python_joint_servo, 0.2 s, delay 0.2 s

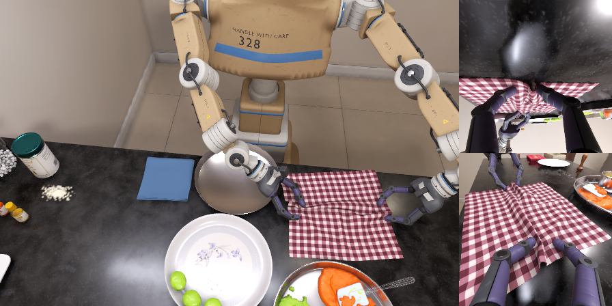R joints 72 -12 -62 22 -43 10 127, 566 128 13, 28 80 -52, 94 -33 -1, 29, tips 0 -7 148, 0 38 147. L joints 90 27 -138 17 -26 76 -34, 571 374 16, 18 -57 -81, 96 29 1, 32, tips 0 9 146, 0 -40 146. Torso joints 486. Camera 1024 -19 867, -58 -7 -81, -11 99 0
right.servo_j([1.260, -0.211, -1.087, 0.392, -0.757, 0.169, 2.219])
right.gripper.move(0.029)
right.move_thumb(0.000, -0.007, 0.148)
right.move_index(0.000, 0.038, 0.147)
left.servo_j([1.565, 0.474, -2.401, 0.290, -0.446, 1.335, -0.595])
left.gripper.move(0.032)
left.move_thumb(0.000, 0.009, 0.146)
left.move_index(0.000, -0.040, 0.146)
torso.move(0.486)

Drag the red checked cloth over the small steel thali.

right.servo_j([1.257, -0.211, -1.090, 0.391, -0.753, 0.161, 2.218])
right.gripper.move(0.000)
right.move_thumb(0.000, 0.023, 0.128)
right.move_index(0.000, -0.007, 0.130)
left.servo_j([1.562, 0.472, -2.403, 0.293, -0.448, 1.337, -0.592])
left.gripper.move(0.020)
left.move_thumb(0.000, 0.001, 0.144)
left.move_index(0.000, -0.033, 0.146)
